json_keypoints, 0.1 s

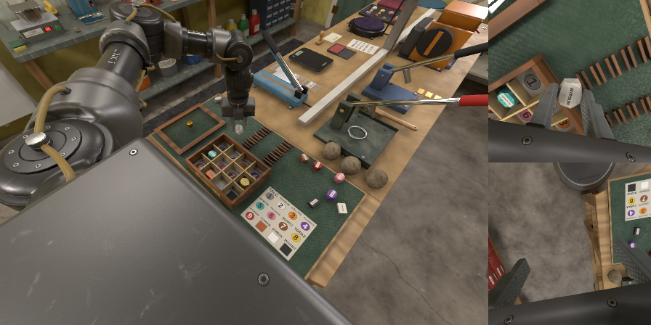R 326 -209 415, 0 0 -100, 0 100 0, 110. L 507 438 112, 0 1 -100, 70 -72 0, 31. Base. Head 42 55. Camera 104 48 686, 42 38 -82, 67 -74 0
{"right": {"points": [326.2, -209.5, 534.9, 326.3, -274.1, 414.7, 326.3, -144.1, 415.1]}, "left": {"points": [506.6, 437.5, 231.6, 524.8, 420.0, 111.6, 489.2, 456.5, 111.7]}, "base": [0.0, 0.0, 0.000], "head": [0.733, 0.965]}

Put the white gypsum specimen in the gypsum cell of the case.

{"right": {"points": [325.8, -209.3, 535.2, 325.9, -274.0, 415.1, 326.0, -144.0, 415.4]}, "left": {"points": [467.0, 416.4, 227.4, 485.8, 409.5, 107.3, 447.0, 423.4, 107.6]}, "base": [-0.1, 0.0, 0.000]}
